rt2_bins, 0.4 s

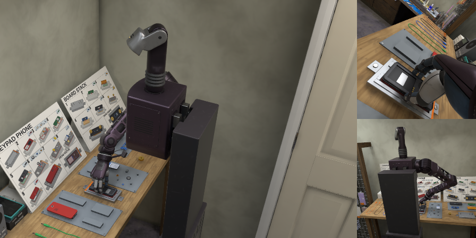R 282 -74 884, -10 2 -100, 0 100 2, 40, tips 13 13 104, 21 66 105, 4 66 105, -8 35 48, -18 35 43. Base. Camera -373 1086 2077, 25 -81 -53, -93 -34 9

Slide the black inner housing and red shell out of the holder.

0 129 128 129 128 128 128 177 128 128 128 128 128 128 128 128 128 128 128 128 128 128 128 128 128 128
